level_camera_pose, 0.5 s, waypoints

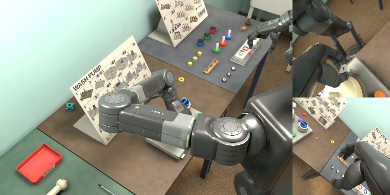R 480 785 1037, 0 100 0, -90 0 43, 62, tips 15 9 124, 24 85 126, 6 85 125, -10 40 66, -22 39 60. L 124 978 753, 0 100 1, -66 0 75, 16, tips 18 -32 124, 23 -65 125, 5 -60 124, -10 -42 56, -22 -42 51. Base. Camera 1927, 0 72 69, 100 -1 0
R620696509500600500410500543062t500500500i500500500m500500500r500500500l500500500 L531745438500600501434500575016t500500500i500500500m500500500r500500500l500500500 B500500500

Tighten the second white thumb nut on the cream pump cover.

Rr500500499 L530745438500600501443499582001t496475490i498517494m500510496r500499500l501501501
